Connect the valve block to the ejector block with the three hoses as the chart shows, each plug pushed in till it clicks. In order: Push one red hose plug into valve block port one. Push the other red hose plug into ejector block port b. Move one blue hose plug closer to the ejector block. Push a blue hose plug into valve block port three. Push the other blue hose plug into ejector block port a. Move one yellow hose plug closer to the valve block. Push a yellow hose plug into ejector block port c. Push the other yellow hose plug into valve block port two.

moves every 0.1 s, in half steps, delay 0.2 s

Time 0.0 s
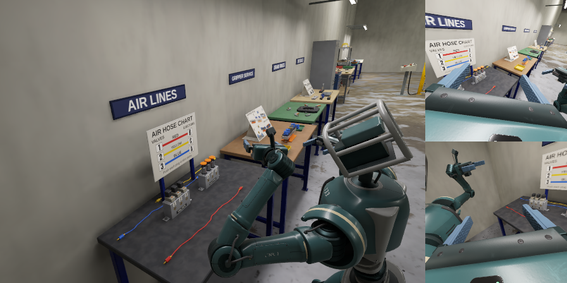C521 R613617505409506459459502591110e673688519 L539587456491507599599514508110e499635371

hold
B504499503
B515495510
B529491521
B543487530
B553485537
B559483541
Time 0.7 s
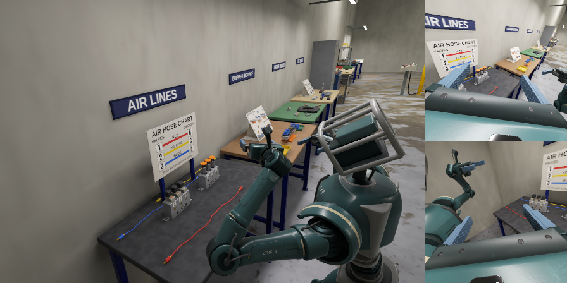C521 R603616514411506454454502589110e662688531 L532587460486507599598515513110e496635374

B559483542
B556484540
B548486534
B537489527
B523493517
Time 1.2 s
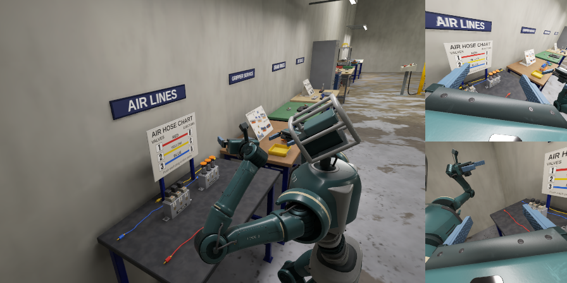C521 R573617537419506442442502581110e630688561 L510587474472508596595514527110e488635382

B509498507
hold
hold
hold
hold
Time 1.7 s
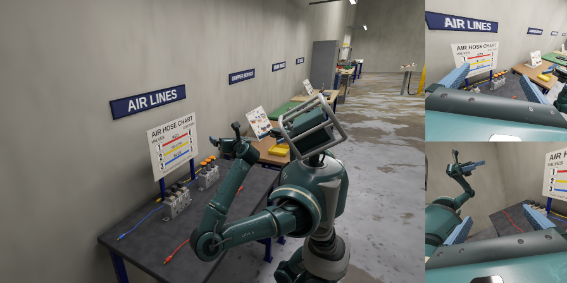C521 R567616540421506439439502579110e622688567 L506587475469507595594514530110e486635383

hold
hold
R500500500475502480460 L490506502500496497460
R500500500447504460460 L478514504500490494460
R500500500428506445460 L465524506501484490460
R500500500419508437460 L456530506501480487460
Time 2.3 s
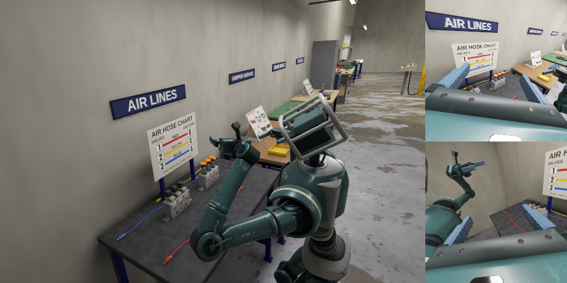C521 R567617540421506439441517579100e626687567 L504588475467508594594513531104e486635383

R500500500424506441460 L452532508499478486460
R499502499435506449460 L452530508498476487460
R494508495467504465500 L454532507498478487465
R488516486497500476500 L453534504499478486500
R479526478519494479500 L453536504499476486500
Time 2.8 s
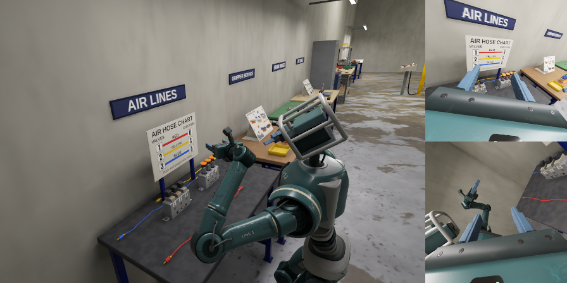C521 R566617540421507439470582549055e639682568 L493595477452513587587503548059e486637384

R473534476527492476500e507440536 L455534505499476486500
R472538474528494475500e512428538 L456534504499478486500
R473538476528494475500 L458536502501478487500
R475536474527494473500 L458536502501478487500
R473536479526494475500e503408530 L460534502499478489500
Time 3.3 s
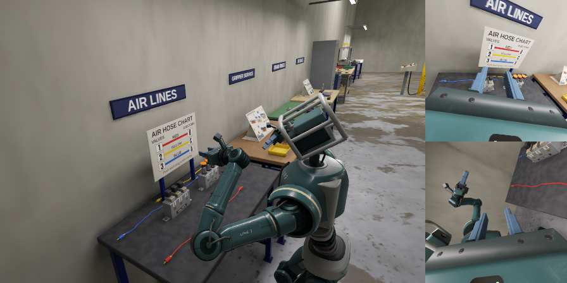C521 R560625534428534440485577562038e642666577 L481604478437520575576493565038e485640386

R476536481524494476500e466436526 L462534500498480487500
R477536484526494478500e432468525 L462536500499480486500
R475536483526494475500e413480524 L460538499501480487500
R472538483526498475500e406482517 L460540499501478487500
R471542484524506473500 L462540498499478486500
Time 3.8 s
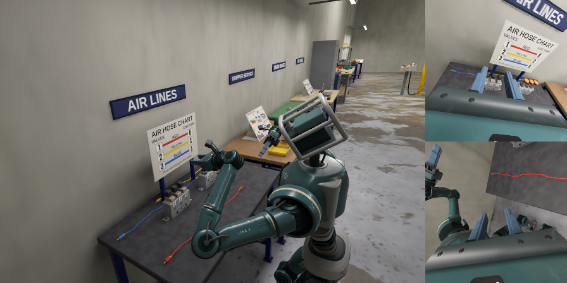C521 R554634529442563448498562578038e632651584 L471614478427528562561485578038e484642390

R471544487521514473500 L464540497498478487500
R471546490520518475500 L464542497498478487500
R471548496520520475500 L463544496501478487500
R475548504520520475500 L464542495501478487500
R478550510521520473500 L467544495499478486500
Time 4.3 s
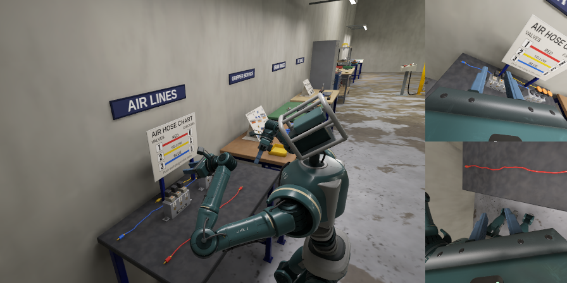C521 R546646525456584467518544588038e610646585 L461625478420538547542480589038e483646394

R481552515521520473500e462472495 L470544494499478486500e498500509
R481552521521522473500e474458498 L470546492499478486500e499490499
R484550526519524476500e484458497 L470546489499478486500e498488496
R486548528515526481500e484470497 L471548490499478486500e499488499
R486546528513530485500e487474499 L471546490501478487500e499488501
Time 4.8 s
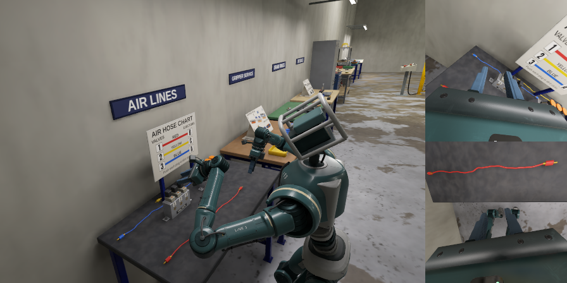C521 R540659529474596491544520588038e600639583 L453637476418548530521476595038e483646395

R486544530514532488500e486484498 L475548488501478487500e499488501
R487542532512534489500e486498498 L477548487499478486500e499486501
R489542536512536489500e490492496 L478550485499478486500e499486507
R490542537512536489500e493488496 L480548487499478486500e499494504
R492540539512536489500 L481550485499478486500e498500511
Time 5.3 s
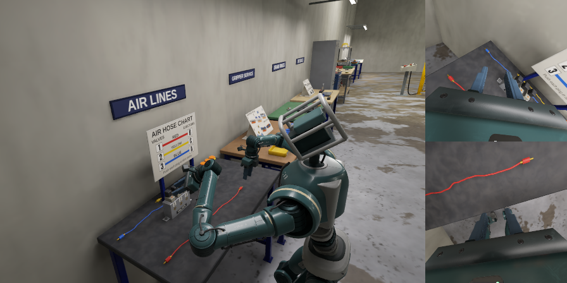C521 R537671537487599508569503573038e597635582 L446649473420558513498475597038e483642396

R492538539512536489500e484494494 L482550484499478486500e499496504
R493538540512534489500e486486495 L484552482499478486500e499500504
R493534540512534489500e486490495 L485550481501478487500e499500510
R495536538511534491500e483498492 L488552481499478486500e499498504
R495534538513536495500e488490495 L489550482499478486500e499500507
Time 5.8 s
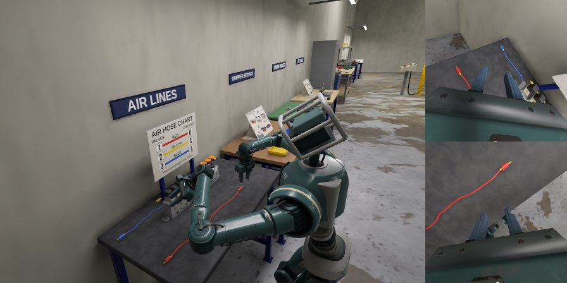C521 R535682548501598520588489547038e593633581 L441662469426568498476477594038e482642397

R496528534513536501500e493492496 L491548481498478487500e499508510
R495526533513538504500e496500499 L492552479499478486500
R494526530512536505500 L493552481501478487500
R494526530512536505500 L496550480501478487500
R496526531512536505500 L499552477499478486500
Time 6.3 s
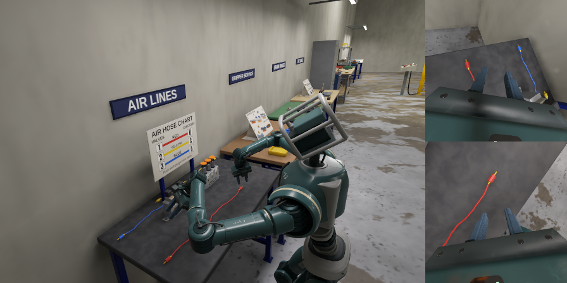C521 R533690557511595528598485514038e591633580 L439676464437576483455482587038e482644399

R496526531512536505500 L497550476499478486500
R496526531514536505500 L499550477499478486500
R496526531514536505500 L502550477499478486500
R496524531512536505500 L503550476501478487500
R496526531512536505500 L504550474501478487500
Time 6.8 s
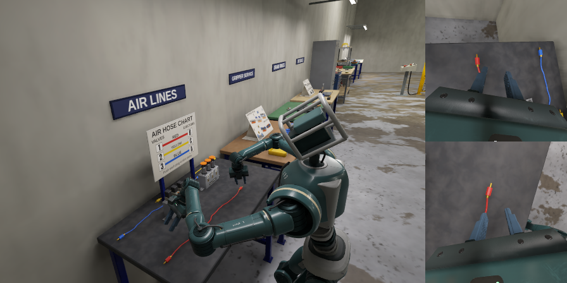C521 R532696565517592534597489480038e589636579 L438689458452583472436489576038e482649401

R496526531512536505500 L506548476498478487500
R497522527512534505500 L507544477498480487500
R497518521510528504500 L506534481501484490500
R498514517507520504500 L505526486501488493500
R499510513504514501500 L502520489500490494500
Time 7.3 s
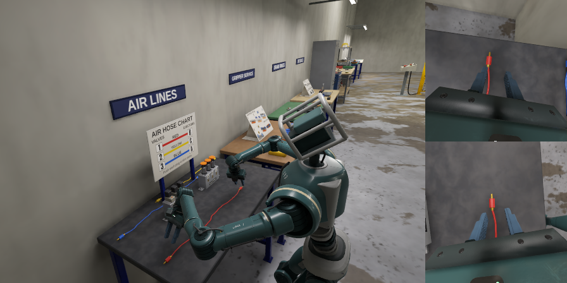C521 R531703573524590536586497450038e586640578 L440701452468587463422498563038e483654401

R499506507501508501500 L503512494
hold
R500500500 L500500500
hold
hold
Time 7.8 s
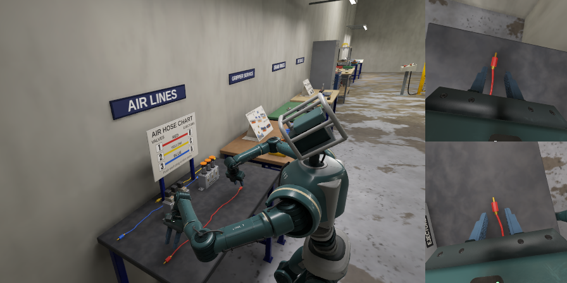C521 R531704575526589537581500442038e586641578 L440705450473588462419500558038e484655401

R502508504 L497508494
R503520508 L496520486
R506538514501502499500 L492538476
R508548518 L489550474
R508546518 L489550474
R506536514 L491538483
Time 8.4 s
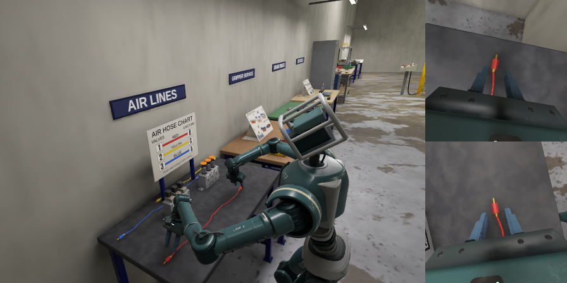C521 R532710578527589537581500441038e587644578 L439710446473588462419500558038e485657399

R505524510 L492526490
R503514506 L494516495
R502510504 L499508499
R502510504500502500500 L500504500
hold
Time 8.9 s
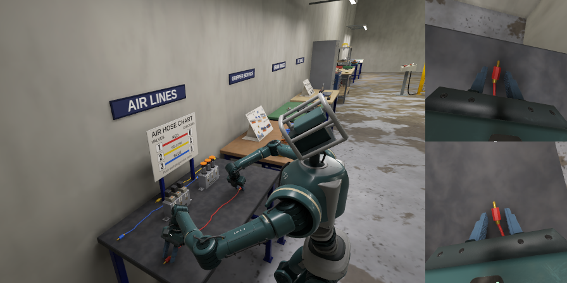C521 R533716580527589537581500441037e587646578 L437718443473588462419500558038e486659397

hold
R502508504500500500463 L499502501501500499463
hold
hold
R506508500 L499502501
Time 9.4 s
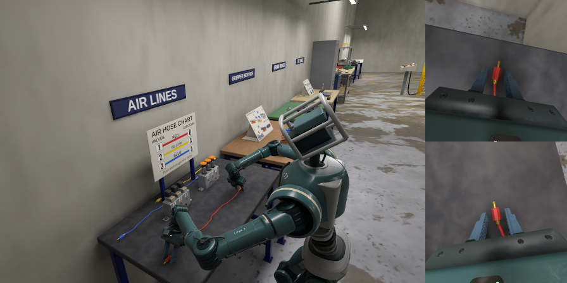C521 R533716580526589538581501441034e587646578 L438718442473589462419500558028e486659397

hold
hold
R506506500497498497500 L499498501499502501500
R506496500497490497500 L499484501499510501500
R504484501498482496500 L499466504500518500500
